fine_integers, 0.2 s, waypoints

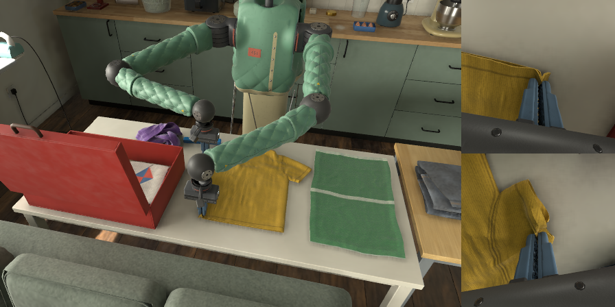R 687 -161 829, 0 -1 -100, 0 -100 1, 3. L 989 -90 817, 0 -2 -100, 1 -100 2, 4. Base. Camera 1752 170 1739, -76 -16 -64, -21 98 1
68677,-16095,82874,31295,37,-27,265,98888,-8976,81657,31178,87,61,353,0,0,0

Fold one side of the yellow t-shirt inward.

68685,-14305,86487,31415,217,61,576,98833,-8425,83069,30613,-48,20,0,0,-5,-9
